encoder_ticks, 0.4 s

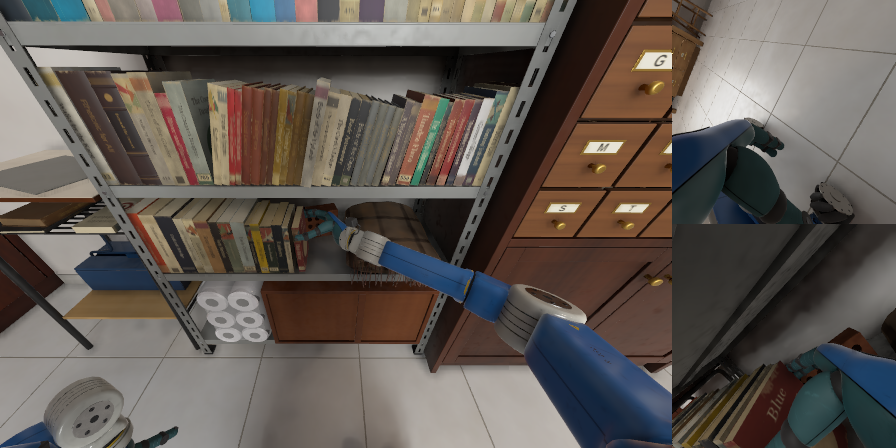R joints 57 34 -60 82 20 -3 133, 680 101 627, 2 100 -9, 100 -2 0, 96, tips 15 -17 120, 21 107 123, 4 106 125. L joints -30 57 1 132 -114 101 10, 224 347 362, 29 -30 -91, 93 -14 34, 96, tips 15 12 123, 21 -106 124, 4 -106 125. Torso joints 191. Base. Head 0 34. Camera 141 2 999, 82 0 -57, 0 -100 0
2701,2439,1368,2986,2276,2010,3561,96,15,-17,120,21,107,123,4,106,125,1701,2691,2063,3547,749,3195,2162,96,15,12,123,21,-106,124,4,-106,125,191,0,0,2048,2049,2440

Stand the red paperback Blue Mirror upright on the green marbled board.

2606,2549,1439,3170,2274,1940,3551,94,15,-9,121,20,92,127,4,99,126,1701,2691,2064,3548,749,3194,2162,96,15,12,123,21,-106,124,4,-106,125,191,0,0,2048,2049,2440
